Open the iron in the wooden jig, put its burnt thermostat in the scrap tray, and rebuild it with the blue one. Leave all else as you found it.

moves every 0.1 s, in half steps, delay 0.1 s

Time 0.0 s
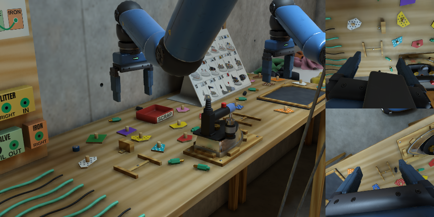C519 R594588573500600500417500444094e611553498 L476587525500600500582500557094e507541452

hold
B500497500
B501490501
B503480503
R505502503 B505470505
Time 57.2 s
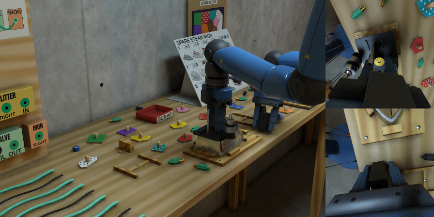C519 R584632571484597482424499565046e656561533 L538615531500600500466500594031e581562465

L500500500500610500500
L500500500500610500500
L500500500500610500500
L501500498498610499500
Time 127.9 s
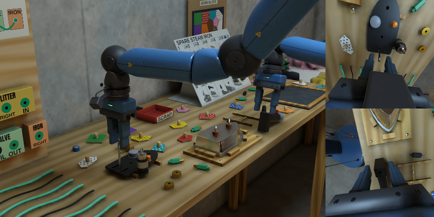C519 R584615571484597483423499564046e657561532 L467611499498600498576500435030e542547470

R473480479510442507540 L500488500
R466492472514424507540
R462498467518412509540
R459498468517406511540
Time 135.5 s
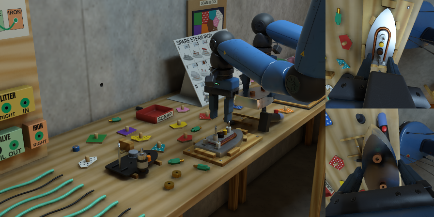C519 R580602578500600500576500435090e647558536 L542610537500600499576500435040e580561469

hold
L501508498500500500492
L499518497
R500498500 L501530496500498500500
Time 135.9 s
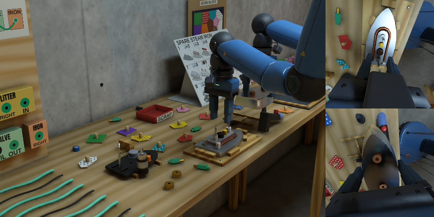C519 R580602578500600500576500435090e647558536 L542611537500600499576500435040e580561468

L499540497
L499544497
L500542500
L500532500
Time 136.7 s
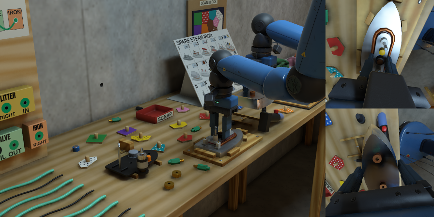C519 R580602578500600500576500435090e647558536 L542624537500600499577500436032e581562468

hold
L500498500500500500500
hold
hold
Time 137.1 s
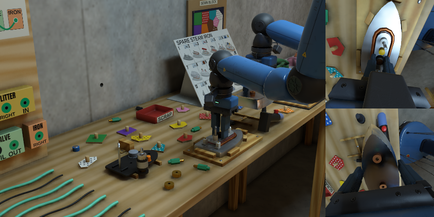C519 R580602578500600500576500435090e647558536 L542624537500600500577500436021e581562467

hold
L500500500500500500493
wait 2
L501490498
L500480500
L497470505500494500500
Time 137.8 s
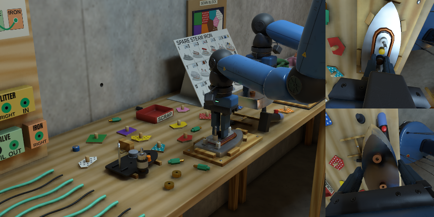C519 R580602578500600500576500435090e647558536 L542623537500600500577500436021e581562467

L489462512502486501500
L473466525505468503500
L459474540507450504500
L444486554509432504500
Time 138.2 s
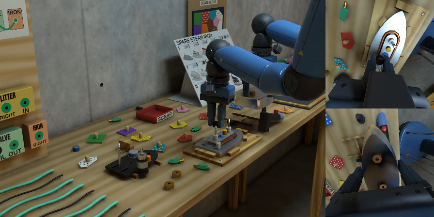C519 R580602578500600500576500435090e647558536 L538616541498600502587503451021e579561470

L432494565515420503500
L429498570516414501500
L429498570517414500500
L433498564517420500500
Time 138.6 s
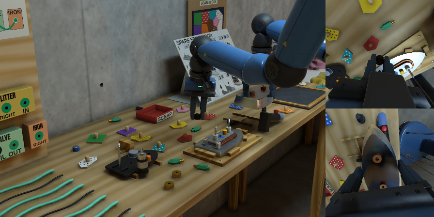C519 R580602578500600500576500435090e647558536 L523615556494599510599505510021e571556481

L444498554517432500500
L460498538513450499500
L474498524508468498500
L489498512
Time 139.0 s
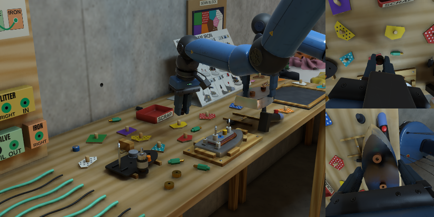C519 R580602578500600500576500435090e647558536 L512614566489598516585501553021e564550490

L498498503502496501500
hold
hold
hold
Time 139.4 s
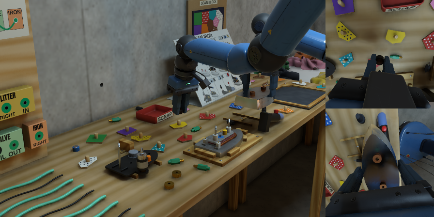C519 R580602578500600500576500435090e647558536 L511614567488598517583500556021e563549491

B503501498
B507503496
L500500500 B512505493
B517507491
B521509489
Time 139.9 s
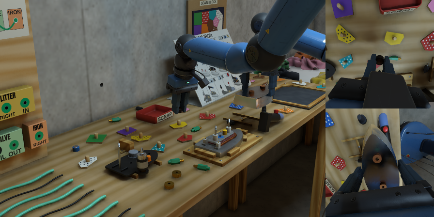C519 R580602579500600500575500434090e645558537 L510614570488598518583500555021e561549493

B525511487
B528512485
B530513483
B531513482
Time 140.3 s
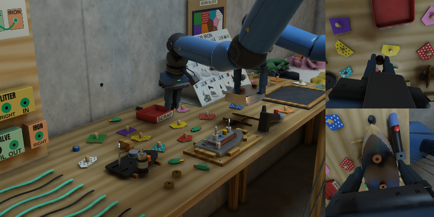C519 R573602588500600500573500431090e637558542 L504614581489598518586500552021e551549502

B532513482
B532513483
B531513483
B529513483
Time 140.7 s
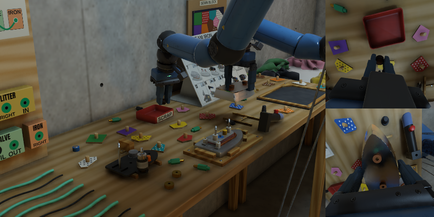C519 R566602599500600500569500427090e628558550 L497614596490598518588500547021e540549515

B527512484
B524510487
B521509489
B517507491
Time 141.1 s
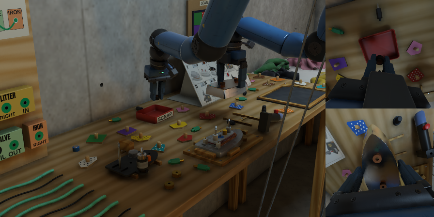C519 R561602609500600500565500424090e620558557 L491615609491598519590500543021e530549526

B512505493
B506503496
hold
hold
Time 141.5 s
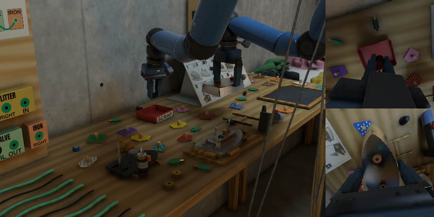C519 R558602614500600500563500423090e617558560 L489615615491598519591500541021e526549531

hold
hold
hold
hold
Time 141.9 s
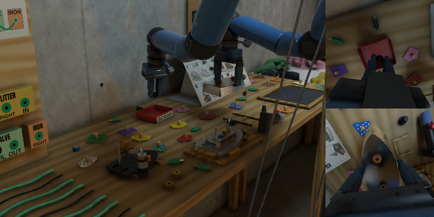C519 R559602613500600500563500423090e617558560 L489614614491598519591500541021e526549531

hold
hold
hold
hold
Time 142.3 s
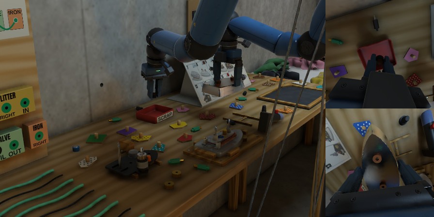C519 R558602613500600500563500423090e617558560 L489614615491598519591500541021e526549531

hold
hold
L502508496
L502516490
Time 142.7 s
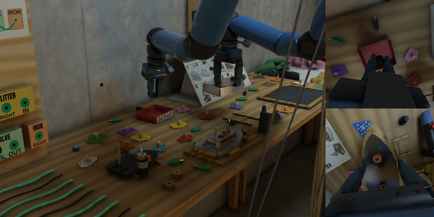C519 R559602613500600500563500423090e617558560 L489614615491598519591500541021e526549531

L504530486
L504542486
L503552488
L501556494
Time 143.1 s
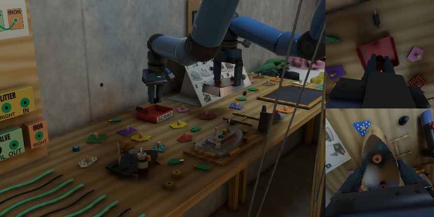C519 R559602613500600500563500423090e617558560 L490621612491598519591500541021e527550530

L501548498
L500534500
L500520500
L501510498500500500517
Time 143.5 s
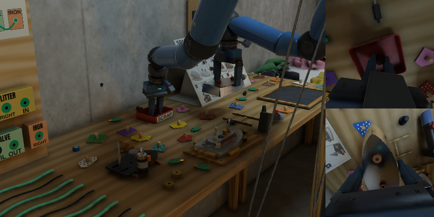C519 R559602613500600500563500423090e617558560 L490631612491598519591500541021e526549531

hold
hold
hold
L500500500
